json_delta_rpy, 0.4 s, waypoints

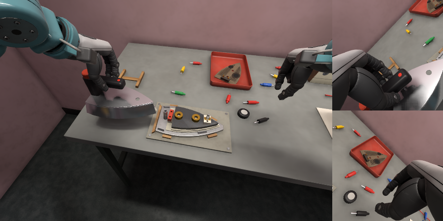R 468 -322 937, 0 0 -100, 95 -30 0, 10, tips 15 29 125, 16 65 126, 6 43 74. L 534 107 945, 0 0 -100, -94 34 0, 20, tips 15 -28 124, 24 -63 125, 4 -63 125. Base. Camera 212 -8 1206, 63 -7 -77, -10 -99 0

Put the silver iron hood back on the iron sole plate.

{"right": {"position": {"x": -0.1, "y": -0.2, "z": -0.3}, "rotation": {"roll": 0.1, "pitch": 0.0, "yaw": 0.0}, "thumb": {"thumb_x": 0.0, "thumb_y": -0.3, "thumb_z": 0.0}, "index": {"index_x": -0.1, "index_y": 0.0, "index_z": 0.0}, "middle": {"middle_x": 0.4, "middle_y": 0.2, "middle_z": 0.1}}, "left": {"position": {"x": -37.3, "y": -145.0, "z": 21.7}, "rotation": {"roll": 0.1, "pitch": -0.1, "yaw": 2.0}, "grip": 0.05, "thumb": {"thumb_x": 4.0, "thumb_y": -35.5, "thumb_z": -16.0}, "index": {"index_x": -3.0, "index_y": 18.6, "index_z": -7.0}, "middle": {"middle_x": 0.7, "middle_y": 18.5, "middle_z": -8.9}}, "base": {"forward": -0.1, "left": -0.1, "turn_left": 0.0}}
